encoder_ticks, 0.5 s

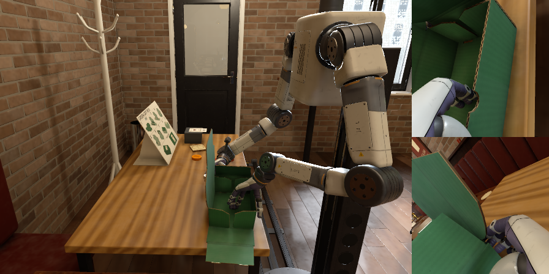R joints 1 19 -19 59 119 -66 -44, 374 -95 866, -34 91 -22, 93 36 5, 74, tips 15 3 125, 21 93 125, 4 91 125, -12 91 122, -27 92 108. L joints -8 27 -54 108 -10 -57 10, 281 74 825, 7 28 -96, -66 73 17, 96, tips 15 8 123, 18 -105 124, 3 -106 125, -12 -106 122, -29 -104 102. Torso joints 907. Base. Camera 416 941 1413, 2 -94 -33, -100 -2 0
2059,2269,1834,2718,3401,1295,1547,74,15,3,125,21,93,125,4,91,125,-12,91,122,-27,92,108,1953,2354,1436,3279,1938,1404,2161,96,15,8,123,18,-105,124,3,-106,125,-12,-106,122,-29,-104,102,907,0,0,2048

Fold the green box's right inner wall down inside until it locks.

2050,2265,1831,2738,3394,1309,1558,56,15,9,125,21,87,125,4,88,125,-12,84,122,-27,86,109,1962,2346,1434,3249,1946,1398,2155,96,15,8,123,23,-106,123,4,-107,125,-12,-107,122,-28,-105,102,906,0,0,2048
